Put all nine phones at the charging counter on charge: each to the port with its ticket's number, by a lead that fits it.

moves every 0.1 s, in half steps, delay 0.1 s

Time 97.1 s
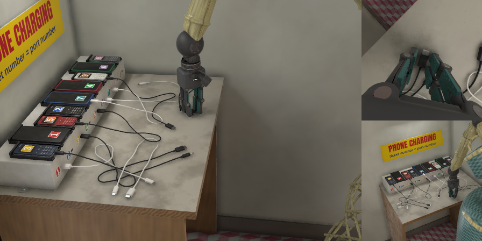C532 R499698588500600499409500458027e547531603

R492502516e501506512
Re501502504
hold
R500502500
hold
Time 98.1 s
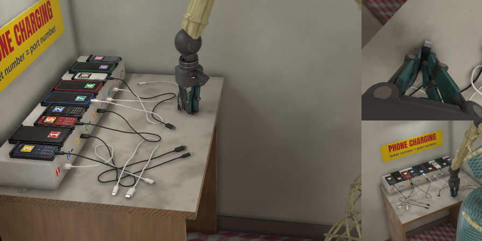C532 R498698591500600499409500458015e548532605

hold
R502490499
R500472500
R496458501500502500500
R492458506500506500500
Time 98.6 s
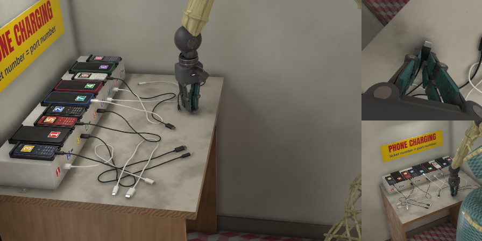C532 R497693592500600499409500459015e551528606

R478466517500516500500
R460470534502530499500
R449472542500546500500
R445476543501560502500
R448478544501568502500
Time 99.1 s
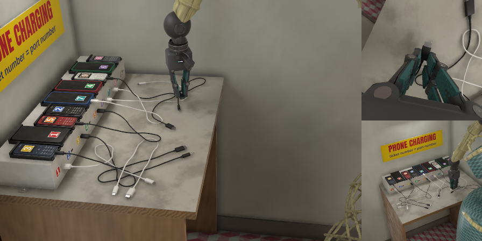C532 R487685600500600499400500492015e553527607

R448478544501568502500
R448478544501568502500
R448478544500570500500
R446478542501570502500
R448478544501568502500
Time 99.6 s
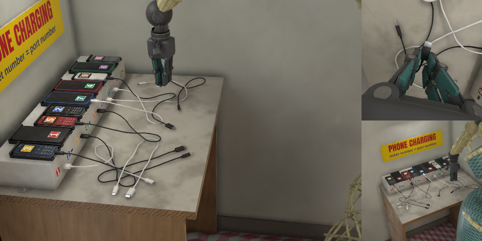C532 R472679613500600500416500555015e549529601

R449480542501568502500
R448478544501570502500
R448480541500568500500
R446478542500568500500
R452484540501562502500
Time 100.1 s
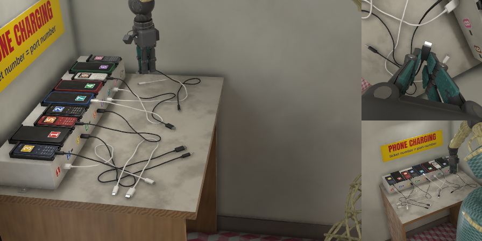C532 R458674624500600499467501594015e541534595

R457492536501556502500
R467508529501546502500
R475522520501538502500
R484536512501532502500
R494548505501526502500
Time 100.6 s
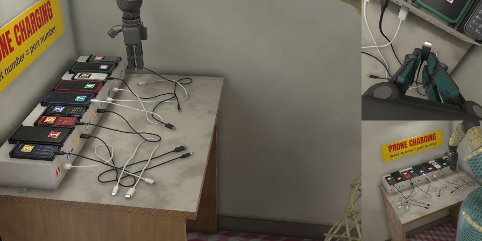C532 R449678632500600500509500600015e534544591

R496554501500518500500
R492552499500510500500
R484540502500504500500
R477520503
R480504503
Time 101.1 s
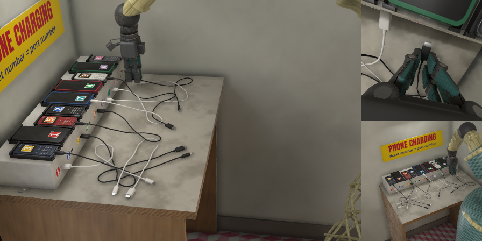C532 R446689633500600500518500598015e528553591

R490498500
hold
hold
hold
hold
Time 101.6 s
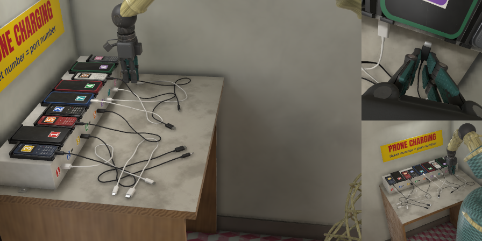C532 R444689633500600500518500598015e528555591

R494498499
R490500500
R489500499
R488500501
R488498501
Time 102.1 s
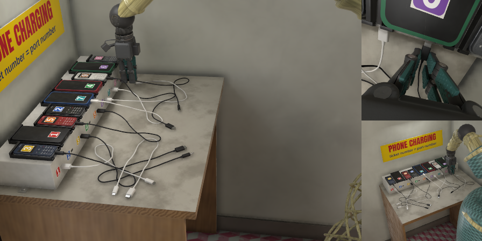C532 R442689633500600500518500598015e527557591

R490498500
R487498500500500503500
R483498501
R480498503501500504500
R475498504502500506500
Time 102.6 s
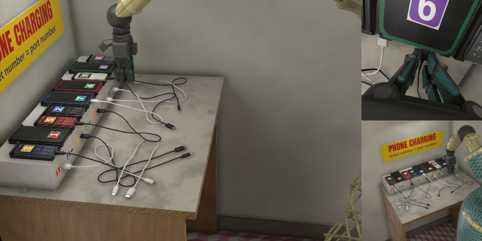C532 R440689634501600500518500598015e526559592

hold
hold
R493498501501500504500
R500498500501500502500e501494492
R502498499e501494492
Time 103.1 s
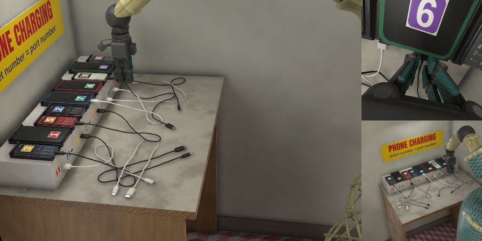C532 R439689634500600500518500598015e526559591

Re500496497
hold
hold
R500498497500500500515
hold
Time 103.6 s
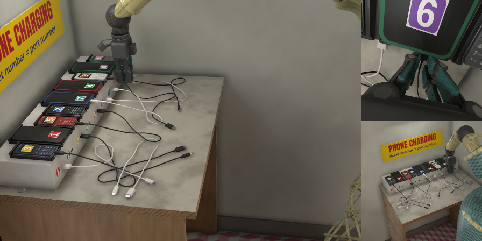C532 R439689634500600500518500598017e525559591

hold
hold
R503496500
R508482501499500498500
R515468503499498496500
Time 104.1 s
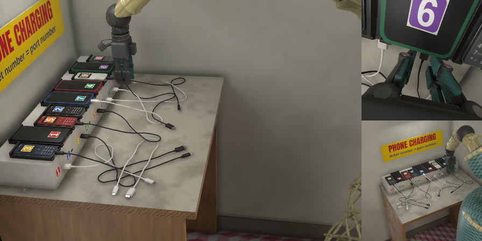C532 R440688634501600500518500598030e526558591

R523468513499492496500
R530482525501484494500
R538496542499472493500
R541508549499464493500
R539520546501472494500
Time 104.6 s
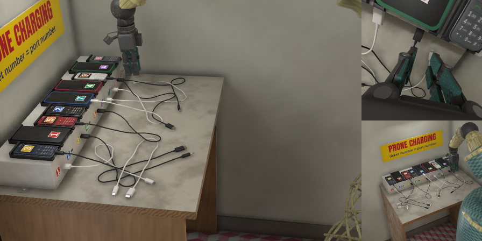C532 R448685642506600500498500600030e530553598

R530524535501484494500
R516528520501492494500
R507532509501498494500
R503522500
R500506497
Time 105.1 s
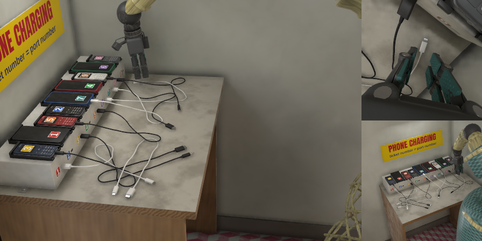C532 R453692648510599501491500600030e529558602

hold
hold
R502514496500500500494
R501528494
R501530494
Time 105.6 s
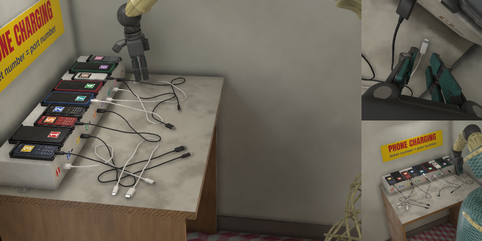C532 R453694647510599501491500600024e529559602

R499520496
R500508497
hold
hold
R500502500500500500476
hold
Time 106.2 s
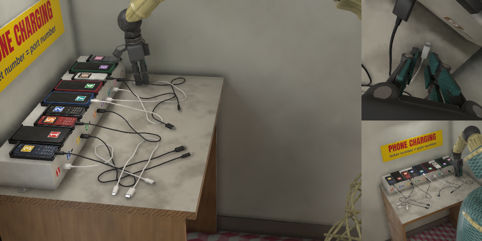C532 R453698646510600501491500600024e528562602

hold
hold
hold
hold
R503490500
R503468500
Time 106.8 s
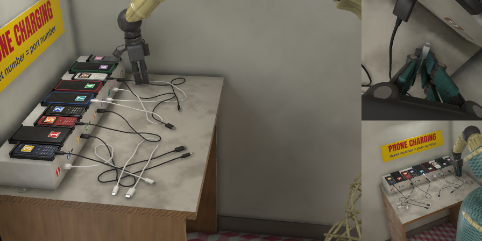C532 R452698646510600501491500600011e528562602

R500450497
R498446491
R499450476502508499500e505470471
R497450454502518499500e503464452
R496450440502524499500e502462445
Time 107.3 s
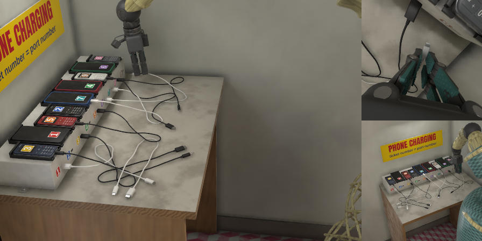C532 R452687644510600501493500600011e530554599

R495450432502526499500e504464444
R496460440500524500500e503472452
R497474454500518500500
R487484474499512498500
R471494492497508500500
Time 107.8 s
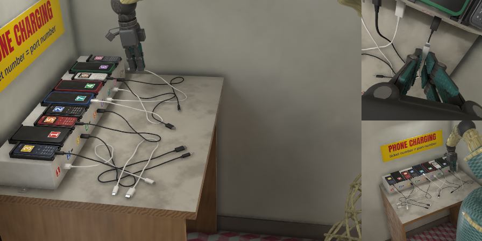C532 R451676628510599500515499599011e531546585

R460502504
R458504508
R468500505
hold
R499498498
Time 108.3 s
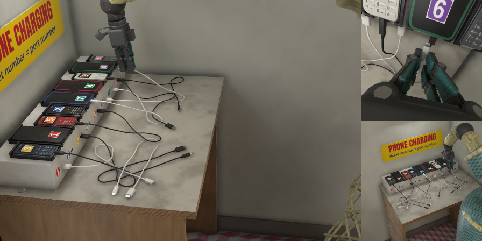C532 R441676629511599498518500598011e527553586

hold
hold
R496500498
R490498497
R488498497
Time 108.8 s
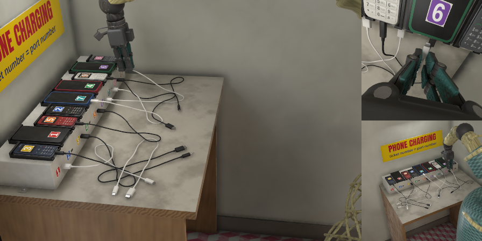C532 R441676629510599498518500598011e527553586

R489498499
R490498500
R490498500
R490498500
R488498501
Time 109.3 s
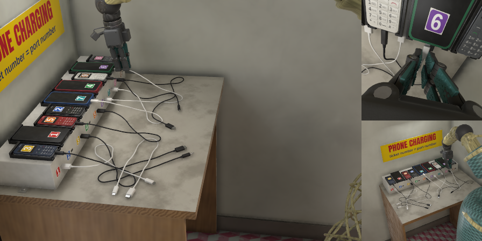C532 R438676629511599498518500598011e526556587

R486500501500500503500
R486500501501500504500
R488498501
R490498500
R496498501
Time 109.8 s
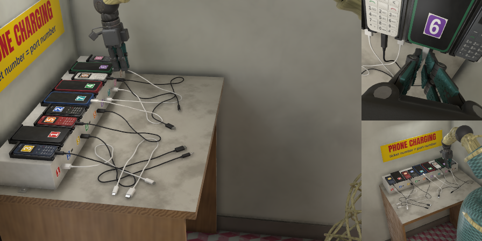C532 R437676630510599498518500598011e525558587

R502498499501502502500
R502498499
R502498499500500500500
hold
hold
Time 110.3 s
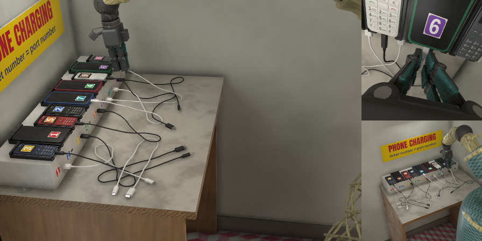C532 R437676629510599498518500598011e526557587

hold
hold
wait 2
R502498499500500500519
hold
hold
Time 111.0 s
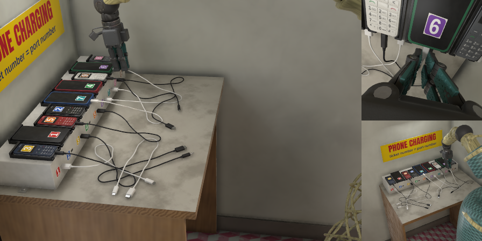C532 R437676630510599498518500598025e526557587

hold
R504488499
R509470495
R516462488500498500500
R521468476500492500500
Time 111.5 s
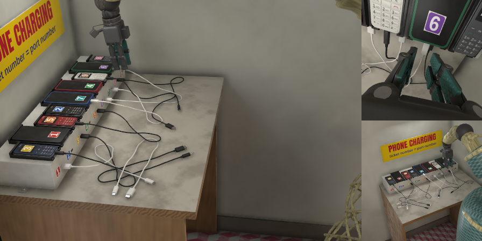C532 R438672629510599498518500598030e527554587

R529484462497480500500
R535498450497462500500
R536506446497446500500
R534508446496434501500
R532510450494430499500
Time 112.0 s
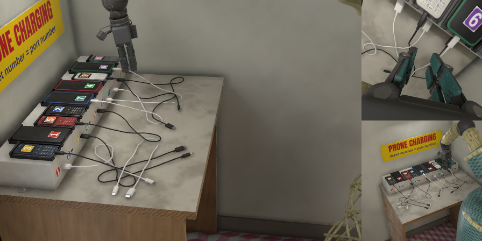C532 R447670617510600499485502599030e532543584

R531512453496430498500
R529512452497430500500e518476504
R529512449496428501500e518478506
R530510451496430501500e519480511
R531510453497430500500e517480512
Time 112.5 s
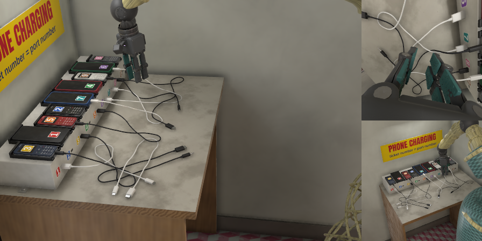C532 R455674603508600502422505562030e539535586

R530510451498430501500e517482512
R529510449498430501500
R530512451498430501500
R530510451498430501500
R530512451500430500500
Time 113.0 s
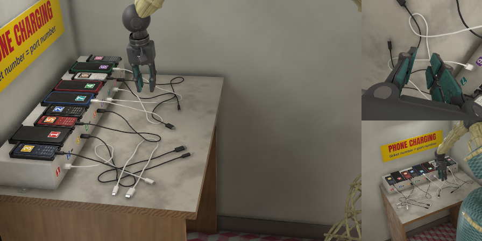C532 R464677590504600506400504501030e543531589

R530512451501430502500
R529512449500430503500
R532512447500430503500
R533516448500436503500
R532522447500448503500
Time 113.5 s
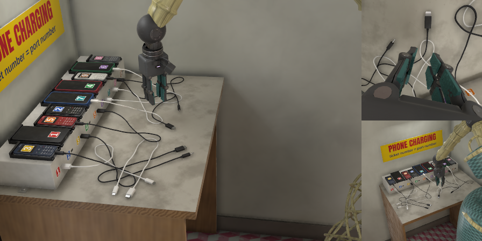C532 R471680577497600507417502444030e545529591

R527528453501466502500
R523532464501484502500
R514536476500494503500
R507536489501498504500
R503528498
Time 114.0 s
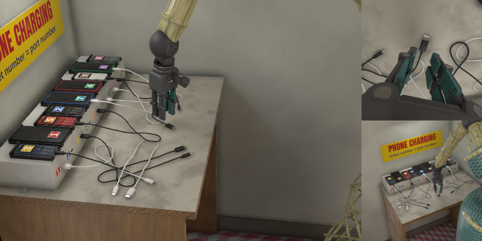C532 R477690567493599507432500427030e542530584

R502514499
hold
R500498500
hold
hold
hold
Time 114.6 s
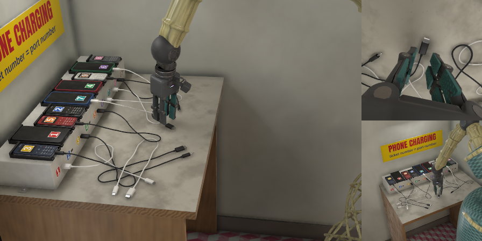C532 R477692567492599507431500427030e541531583

R499500498
hold
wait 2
R501514502500500500497
R503528500
R503530500500500500497
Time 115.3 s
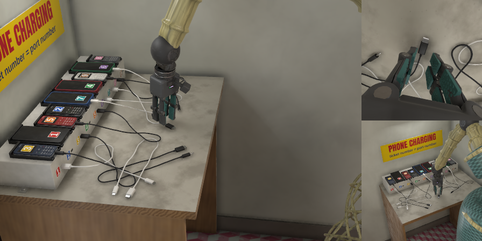C532 R477694567492599507431500427027e539533582

R503522500
R503510500
hold
hold
R500504500500500500473
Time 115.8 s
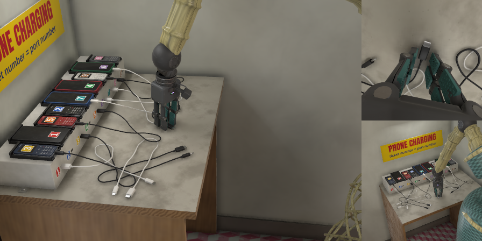C532 R477697568492599507431500427027e538535581

hold
hold
hold
R500498500
R500478500
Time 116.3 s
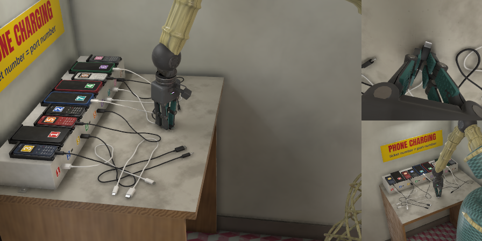C532 R477697568492599507431500427015e538535582

R502454499
R502442499
R500448503500504500500
R494460518500510500500
R488470537500516500500
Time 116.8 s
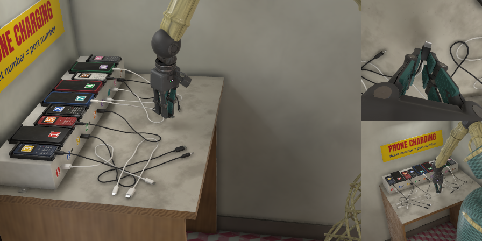C532 R477686568492599507430499429015e543528584

R481476560498532501500
R476482577497552502500
R474484584498564504500
R476486580498570504500
R476486577498572504500
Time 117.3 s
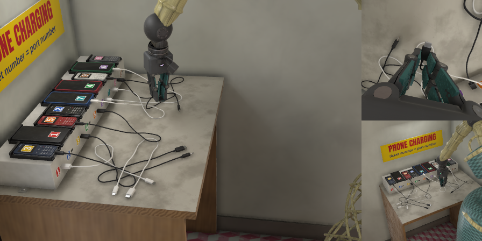C532 R471681587494600508407497464015e547527591

R476486577498572504500
R478486578497572502500
R476486580498574501500e488510494
R475486578498574501500e485512491
R477486574500572503500
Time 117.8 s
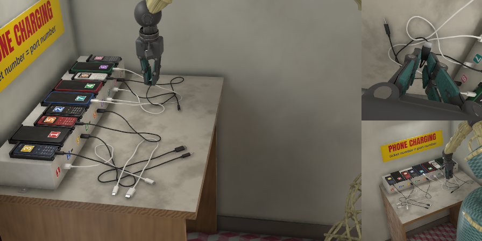C532 R465677608498600508406495533015e546529593

R478488576500572503500
R476486577498572501500
R476488577497572500500
R476488577499572498500
R478486576500572500500
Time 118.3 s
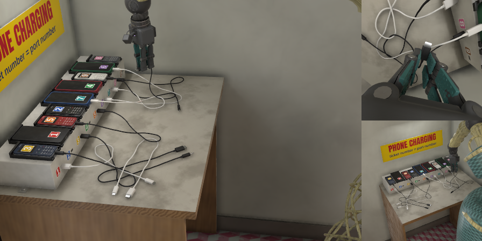C532 R458674630503600505448497585015e541534594

R478488573500568500500
R481494566500560500500
R483504556499548498500
R488516543499536498500
R492526529499526498500
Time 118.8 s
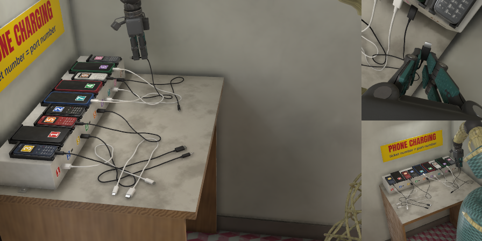C532 R453674648507600501504499600015e534547598

R497540515499522498500
R497552505499518498500
R493556501499512498500
R488552501499506498500
R481532502499502498500
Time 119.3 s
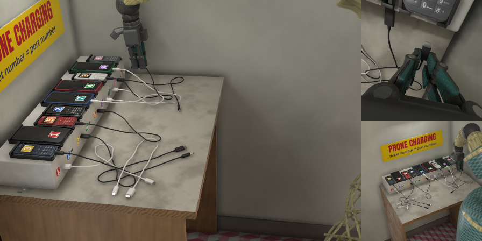C532 R451687651509600499518500598015e529559600

R476512501499500498500
R483500501
hold
hold
hold
